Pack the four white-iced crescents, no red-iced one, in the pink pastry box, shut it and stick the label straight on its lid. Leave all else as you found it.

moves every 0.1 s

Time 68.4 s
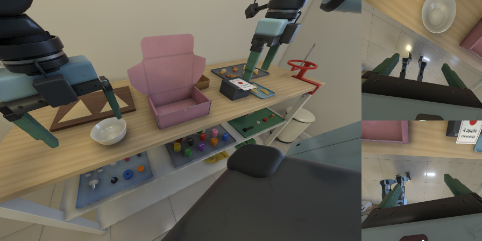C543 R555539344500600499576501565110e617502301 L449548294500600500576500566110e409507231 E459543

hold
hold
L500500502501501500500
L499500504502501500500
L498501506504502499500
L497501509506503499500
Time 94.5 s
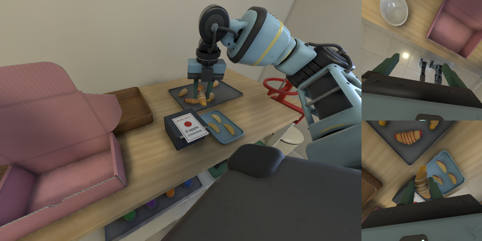C543 R516563349500600505600500498035e590532335 L417536239491599511576500566110e386508171 E459543

R458498452500491500500
R458497451500490500500
R459498451500490500500
R456499450500491501500e451484506
R454499450501491501500
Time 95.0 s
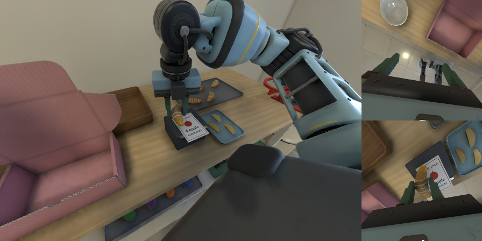C543 R492562320499600506599500517035e568524340 L417536239491599511576500566110e386508171 E459543

R453498454501491500500
R453499459500491500500
R452500465500491501500e444490491
R450501469501491501500e445491487
R446502472501491501500e443493482
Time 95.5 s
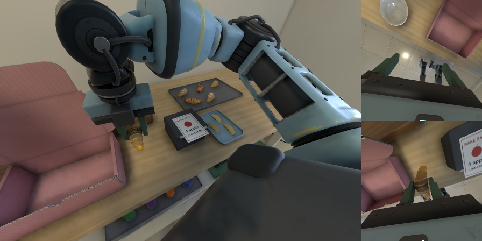C543 R469562302498600508595500532035e536518336 L417536239491599511576500566110e386508171 E459543

R441505472501490501500
R443507475501490501500
R452509478501491501500
R472506487
hold
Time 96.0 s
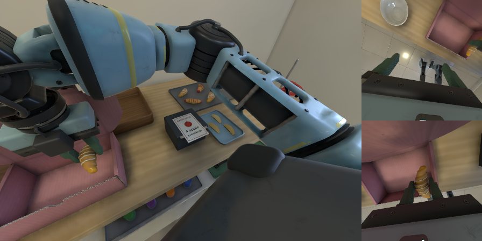C543 R444566289496600508589499546035e511519325 L417537239491599511576500566110e386508171 E459543

hold
hold
hold
hold
R499518500500499500500
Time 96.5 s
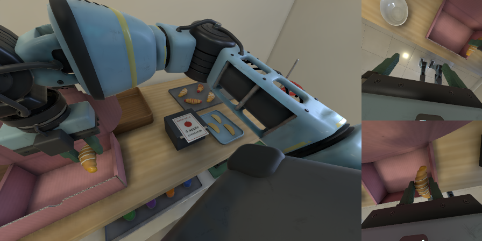C543 R443566289495600508589500546035e511519325 L417537239491599511576500566110e386508171 E459543

R499536500
R499542500501500500500
R500537500e497515502
R500533499
R500529500500500500508
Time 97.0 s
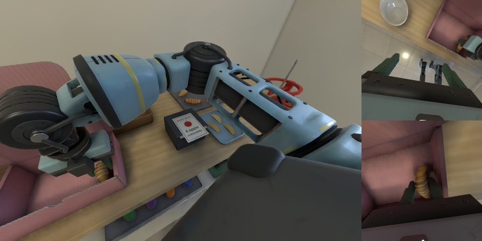C543 R443585289495599509589500546035e510528327 L417536239491599511576500566110e386508171 E459543

R500517501
R500506500
hold
hold
hold
R501480499
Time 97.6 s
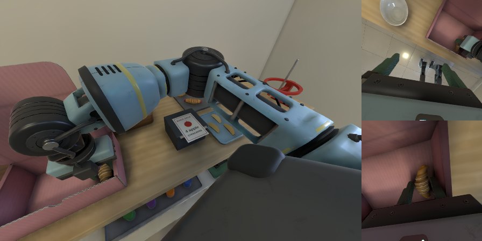C543 R443589289495599509589500546043e510530327 L417536239491599511576500566110e386508171 E459543

R502460498
R505447499
R511446502500501500507
R524459511500504500500e524476507
R538477519500508500500
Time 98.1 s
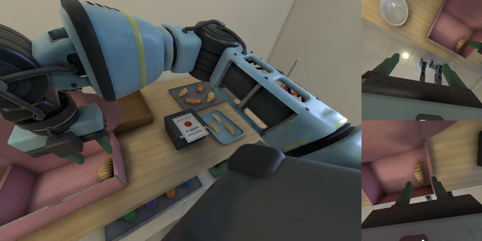C543 R449566290495599509590500544050e516518328 L417536239491599511576499566110e386508171 E459543

R553490527500511500500
R562495532500511500500
R559498534500511500500
R552500534500511500500e560506514
R548501540500511499500e560507509
